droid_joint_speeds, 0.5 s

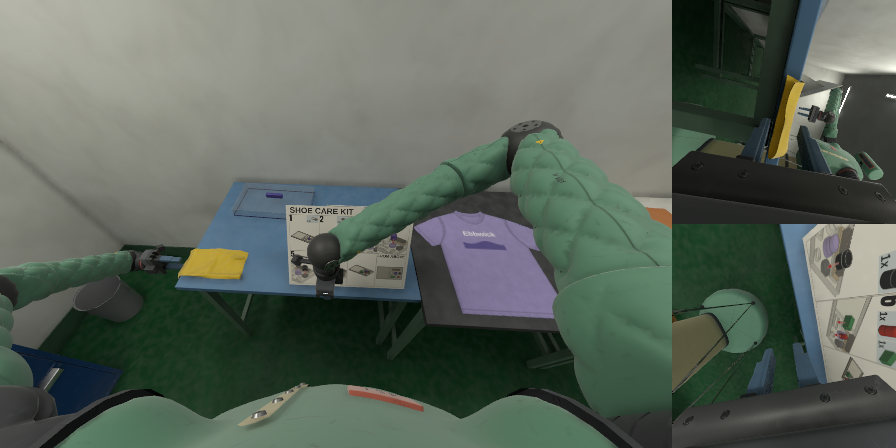R joints 86 23 -118 130 -113 70 27, 443 29 125, 0 0 -100, 100 -8 0, 26. L joints 50 60 -102 48 4 101 -50, 621 627 -8, -3 -100 -3, 0 -3 100, 39. Torso joints 817. Base. Head 0 48. Camera 143 7 774, 66 0 -75, 0 -100 0

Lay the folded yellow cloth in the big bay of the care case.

[0.00, 0.00, 0.00, 0.00, 0.00, 0.00, 0.00, 0.76, 0.03, 0.01, -0.05, 0.09, 0.02, -0.07, -0.02, 0.62, 0.001, 0.000, 0.000, 0.000, 0.00, 0.00]
